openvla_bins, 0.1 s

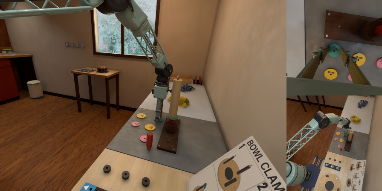R 110 153 983, -6 93 36, -30 33 -90, 59. Base. Camera 516, 5 -93 -36

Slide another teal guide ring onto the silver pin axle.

128 115 122 128 128 128 72 128 128 128
